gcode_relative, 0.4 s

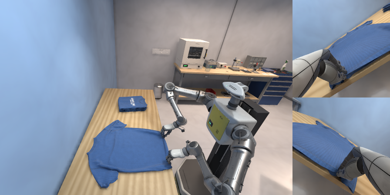R 506 -96 25, 25 5 -97, 97 0 25, 0, tips 17 45 135, 18 60 136, 5 56 135, -11 52 132. L 506 148 25, 25 -5 -97, -97 0 -25, 0, tips 17 -43 135, 27 -55 136, 6 -56 135, -11 -51 132. Base. Camera 800 789 963, -9 -86 -50, -100 6 7

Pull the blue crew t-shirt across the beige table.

T1 G91 G1 X-12.0 Y-0.2 Z-1.3 A-0.2 B3.4 C0.0 S0.0
T2 G91 G1 X-11.9 Y0.4 Z-2.4 A0.0 B3.1 C0.0 S0.0
